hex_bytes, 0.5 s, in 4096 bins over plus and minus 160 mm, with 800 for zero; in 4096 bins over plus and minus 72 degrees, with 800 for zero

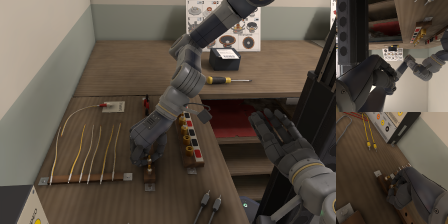R -39 475 468, -6 100 -4, -81 -8 -58, 2, tips 17 33 106, 19 57 107, 7 43 74, -10 41 65, -21 39 59. L 194 300 428, -46 -46 76, -39 -66 -64, 0, tips 15 -42 124, 22 -51 126, 4 -50 125, -12 -51 122, -27 -53 109. Base. Camera 493, 2 56 83, 100 -3 0

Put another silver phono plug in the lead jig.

7FE69B61A800800800FFF8048277F38087DB7F88018017CF8017FE7CA80C80E7D3800800800800800800FFF800800800800800800800800800800800800800800800800800800
